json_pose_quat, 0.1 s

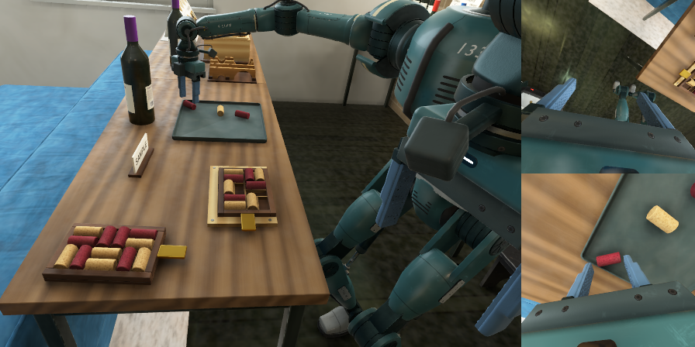R 489 -580 866, 1 0 -100, -45 89 0, 55. L 467 361 1087, 0 0 -100, 0 -100 0, 110. Base. Camera 698 490 1302, -35 -75 -56, -93 37 8
{"right": {"position": [0.489, -0.580, 0.866], "rotation": [0.005, -0.234, 0.972, -0.001], "gripper": 0.055}, "left": {"position": [0.467, 0.361, 1.087], "rotation": [0.000, -1.000, 0.000, 0.000], "gripper": 0.110}, "base": [0.000, 0.000, 0.000]}

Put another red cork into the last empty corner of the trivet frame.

{"right": {"position": [0.488, -0.579, 0.854]}}
